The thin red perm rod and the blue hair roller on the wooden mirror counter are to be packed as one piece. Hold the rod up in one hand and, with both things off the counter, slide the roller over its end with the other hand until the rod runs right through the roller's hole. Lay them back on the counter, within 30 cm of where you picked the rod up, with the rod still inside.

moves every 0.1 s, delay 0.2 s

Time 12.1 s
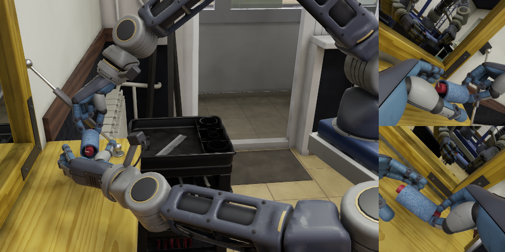C525 R450588424503598482401500483004t513529604i513552605m505538553r492536547e544501441 L454590406482497598598493518081t512508604i518413605m503413606r490414602e562580333

R496521499499501500500 L508501463r500497500
R495532495498502500500 L507501468
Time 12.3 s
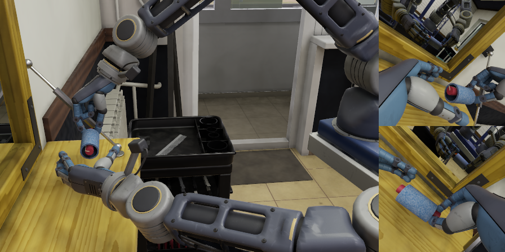C525 R450589425503598482401500483004t513529604i513552605m505538553r492536547e543502442 L455591398482497598598493518081t512510603i518412604m504411605r489411602e565579329

R494538494498502500500 L505500477
R496536495498502500500 L503500488
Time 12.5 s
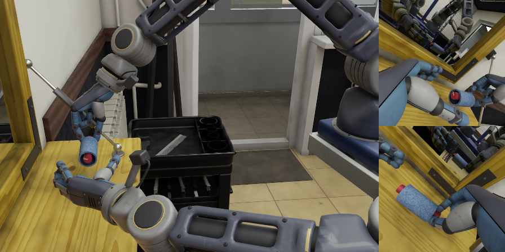C525 R448597424503598480401500485004t513529604i513552605m505538553r492536547e540506443 L456591391482497598598493518081t512510603i518411604m504411605r489410602e567578326

R498531498 L502499496
R500523500
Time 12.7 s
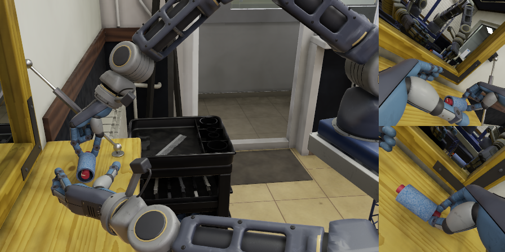C525 R447605423503598479401500486004t513529604i513552605m505538553r492536547e536511445 L457591388482497598598493518081t512510603i518411604m504411605r489410602e568578325

R501516500
R501510500t501504499i501495499
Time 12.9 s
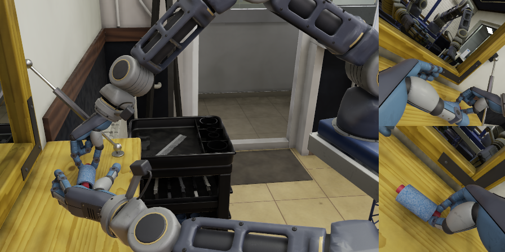C525 R447611422503598479401500487004t513529604i513552605m505538553r492536547e534515447 L457591387482497598598493518081t512510603i518411604m504411605r489410602e568578325

R501506500t499500500i500499500
Rt500498500i500502500
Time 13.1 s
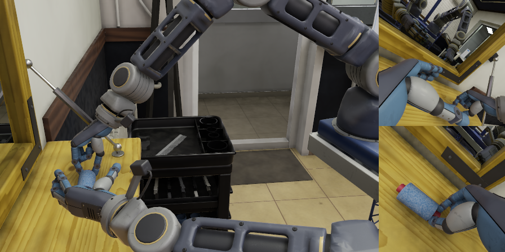C525 R447613422503598478401500487004t513529604i513552605m505538553r492536547e533516447 L457591387482497598598493518081t512510603i518411604m504411605r489410602e568578325

Rt500496500i500504500
Rt500490500i500508500m500500502r500499502
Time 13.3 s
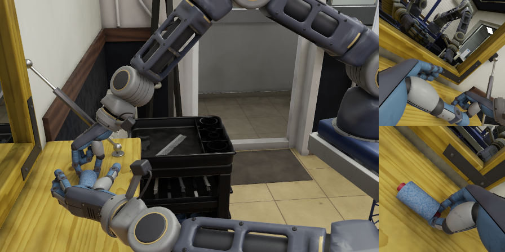C525 R447614422503598479401500487006t512527604i513554606m505538553r492536547e533517448 L457591387482497598598493518081t512510603i518411604m504411605r489410602e568578325

Rm500500503r500499504
Rt500494500i500504500m500500505r500498505
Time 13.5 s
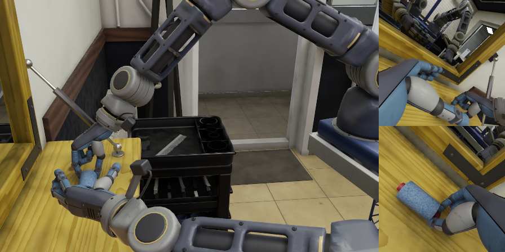C525 R447614422503598478401500487011t513524604i513557606m505538553r492536547e533517448 L457591387482497598598493518081t512510603i518411604m504411605r489410602e568578325

R501499501t500494500i500505500m500500505r500499505
R501496503t500494500m500500505r500499504
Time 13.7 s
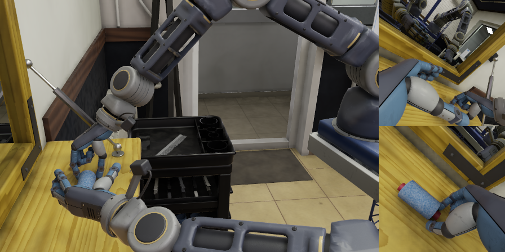C525 R447614422503598478401500487018t512519605i513561606m505538556r492534551e533517448 L457591387482497598598493518081t512510603i518411604m504411605r489410602e568578325

R501491504i500504500m500499504r500500503
R500482506m500499503
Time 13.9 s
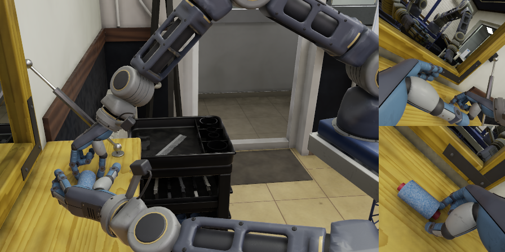C525 R447614423503598478401500487023t512515605i513564606m505538559r492534554e533516448 L457591387482497598598493518081t512510603i518411604m504411605r489410602e568578325

R500472507t500494500i500506500
R500462505t500482500i500517500
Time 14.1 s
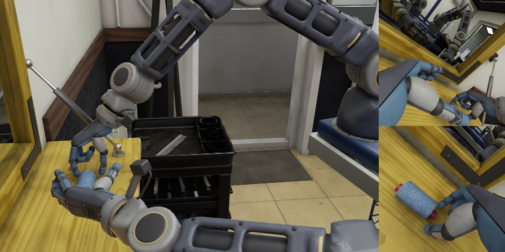C525 R447610424503598478401500487025t512513605i513566606m505537562r492534555e534514448 L457591387482497598598493518081t512510603i518411604m504411605r489410602e568578325

R501456502t500481500i500517500
R501456502i500513499
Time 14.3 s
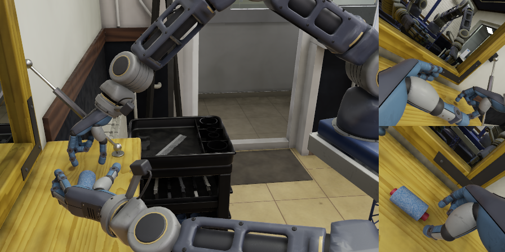C525 R446602425503598478401500487035t512507605i513572606m505537562r492534555e537510446 L457591387482497598598493518081t512510603i518411604m504411605r489410602e568578325

R501460502
R500471501
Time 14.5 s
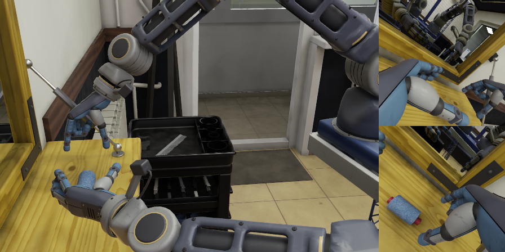C525 R447593426503598478401500487053t512494605i513584605m505537562r492534555e540506443 L457591387482497598598493518081t512510603i518411604m504411605r489410602e568578325

R501482500
R501492501
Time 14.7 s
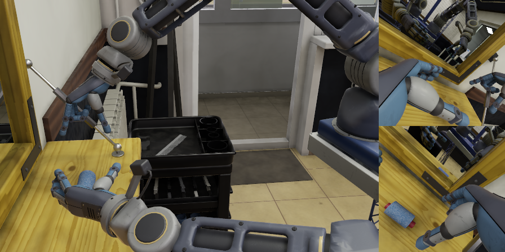C525 R446586426503598478401500487055t512493604i512585605m505537562r492534555e543503442 L457591387482497598598493518081t512510603i518411604m504411605r489410602e568578325

hold
hold
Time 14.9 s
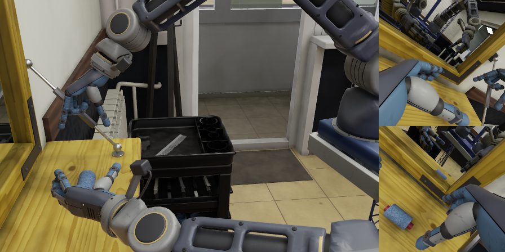C525 R446584426503598478401500487055t512493604i512585605m505537562r492534555e543503442 L457591387482497598598493518081t512510603i518411604m504411605r489410602e568578325

hold
hold
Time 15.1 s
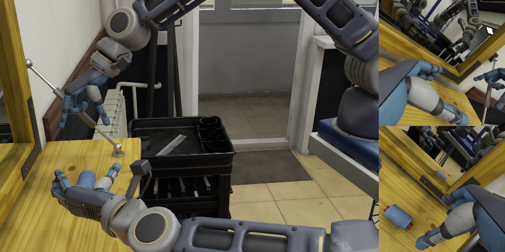C525 R446584426503598478401500487055t512493604i512585605m505537562r492534555e543502442 L457591387482497598598493518081t512510603i518411604m504411605r489410602e568578325

hold
hold
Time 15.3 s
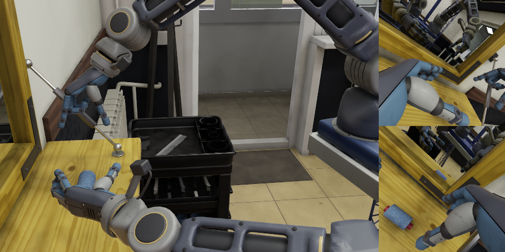C525 R446584426503598478401500487055t512493604i512585605m505537562r492534555e543503442 L457591387482497598598493518081t512510603i518411604m504411605r489410602e568578325

hold
hold
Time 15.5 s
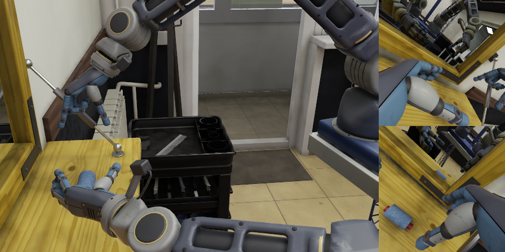C525 R446584426503598478401500487055t512493604i512585605m505537562r492534555e543503442 L457591387482497598598493518081t512510603i518411604m504411605r489410602e568578325

hold
hold
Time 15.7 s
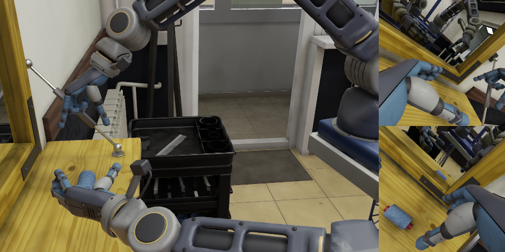C525 R446584426503598478401500487055t512493604i512585605m505537562r492534555e543503442 L457591387482497598598493518081t512510603i518411604m504411605r489410602e568578325

hold
hold
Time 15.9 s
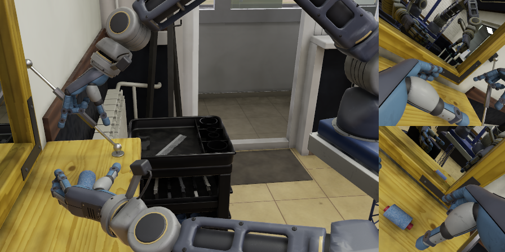C525 R446584426503598478401500487055t512493604i512585605m505537562r492534555e543503442 L457591387482497598598493518081t512510603i518411604m504411605r489410602e568578325

hold
hold
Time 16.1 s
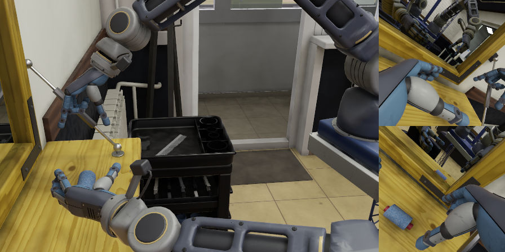C525 R446584426503598478401500487055t512493604i512585605m505537562r492534555e543503442 L457591387482497598598493518081t512510603i518411604m504411605r489410602e568578325

hold
hold
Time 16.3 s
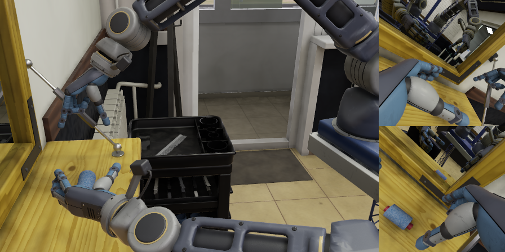C525 R446584426503598478401500487055t512493604i512585605m505537562r492534555e543503442 L457591387482497598598493518081t512510603i518411604m504411605r489410602e568578325

done
